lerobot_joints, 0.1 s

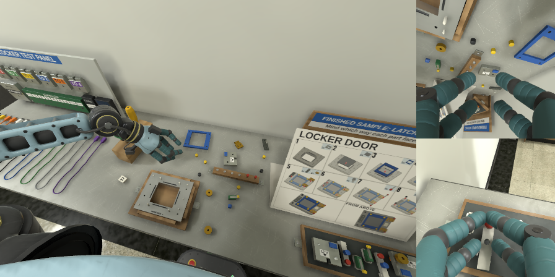R joints 80 66 -122 45 91 -95 -125, 274 -660 65, -68 -17 -71, -24 97 0, 0, tips 18 -6 130, 19 7 130, -19 14 131, -19 -13 131. L joints 68 89 -83 130 -80 42 58, 409 209 161, 29 -57 -77, 89 46 0, 21, tips 19 18 131, 19 -19 131, -19 -18 131, -19 18 131. Torso joints 768. Base. Camera 127 18 613, 61 16 -77, 25 -97 0
{"right_j1.pos": 80.1, "right_j2.pos": 66.2, "right_j3.pos": -122.1, "right_j4.pos": 45.5, "right_j5.pos": 91.0, "right_j6.pos": -94.7, "right_j7.pos": -124.6, "right_grip.pos": 0, "right_thumb_x.pos": 18.4, "right_thumb_y.pos": -6.1, "right_thumb_z.pos": 130.3, "right_index_x.pos": 18.6, "right_index_y.pos": 7.1, "right_index_z.pos": 130.5, "right_middle_x.pos": -18.6, "right_middle_y.pos": 14.4, "right_middle_z.pos": 130.8, "right_ring_x.pos": -18.6, "right_ring_y.pos": -13.0, "right_ring_z.pos": 130.9, "left_j1.pos": 67.9, "left_j2.pos": 89.2, "left_j3.pos": -83.4, "left_j4.pos": 129.5, "left_j5.pos": -80.0, "left_j6.pos": 42.2, "left_j7.pos": 58.1, "left_grip.pos": 18, "left_thumb_x.pos": 18.5, "left_thumb_y.pos": 18.2, "left_thumb_z.pos": 131.0, "left_index_x.pos": 18.6, "left_index_y.pos": -18.5, "left_index_z.pos": 131.4, "left_middle_x.pos": -18.6, "left_middle_y.pos": -17.6, "left_middle_z.pos": 131.2, "left_ring_x.pos": -18.6, "left_ring_y.pos": 17.6, "left_ring_z.pos": 131.2, "t1.pos": 767.9, "forward.pos": 0.0, "left.pos": 0.0, "turn_left.pos": 0.0}

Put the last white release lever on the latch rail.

{"right_j1.pos": 79.2, "right_j2.pos": 65.9, "right_j3.pos": -121.8, "right_j4.pos": 43.7, "right_j5.pos": 92.2, "right_j6.pos": -95.2, "right_j7.pos": -124.6, "right_grip.pos": 0, "right_thumb_x.pos": 18.3, "right_thumb_y.pos": -4.3, "right_thumb_z.pos": 129.5, "right_index_x.pos": 18.6, "right_index_y.pos": 3.4, "right_index_z.pos": 128.7, "right_middle_x.pos": -18.6, "right_middle_y.pos": 10.2, "right_middle_z.pos": 128.8, "right_ring_x.pos": -18.6, "right_ring_y.pos": -9.2, "right_ring_z.pos": 129.8, "left_j1.pos": 67.9, "left_j2.pos": 89.2, "left_j3.pos": -83.4, "left_j4.pos": 129.5, "left_j5.pos": -80.0, "left_j6.pos": 42.2, "left_j7.pos": 58.2, "left_grip.pos": 19, "left_thumb_x.pos": 18.5, "left_thumb_y.pos": 18.3, "left_thumb_z.pos": 130.9, "left_index_x.pos": 18.6, "left_index_y.pos": -18.5, "left_index_z.pos": 131.1, "left_middle_x.pos": -18.6, "left_middle_y.pos": -17.9, "left_middle_z.pos": 131.3, "left_ring_x.pos": -18.6, "left_ring_y.pos": 17.9, "left_ring_z.pos": 131.3, "t1.pos": 767.9, "forward.pos": 0.0, "left.pos": 0.0, "turn_left.pos": 0.0}
